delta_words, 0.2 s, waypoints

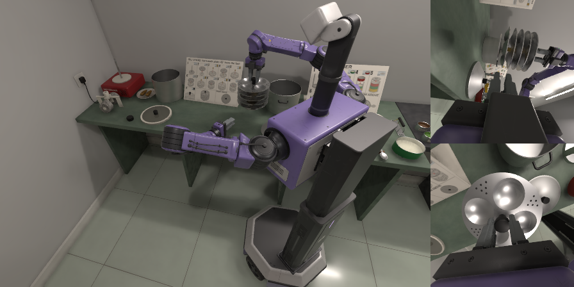R 183 586 1122, 0 100 0, 86 0 -52, 30. L 45 731 933, 67 1 74, 0 -100 1, 13. Base. Camera 871, -4 69 72, 100 6 0

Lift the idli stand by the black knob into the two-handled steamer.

R right 100 up 60 away 70 tipaway 0 close 30 L near 1 tipaway 0 B500500500
